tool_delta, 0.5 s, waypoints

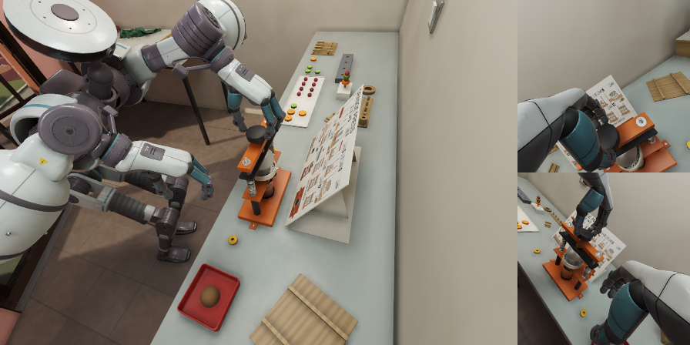R -225 447 357, 0 100 0, 100 0 1, 68, tips 21 13 153, 34 102 155, 9 103 155. L -52 401 515, -1 100 0, -94 -1 35, 53, tips 22 -20 153, 34 -94 155, 9 -93 155. Base. Camera 697, -8 74 66, 99 11 0

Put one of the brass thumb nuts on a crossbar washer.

R496529537499500499486t501504500i500493500m500493500 L431502470502500500499t500498500i500501500m500500500 B500500500
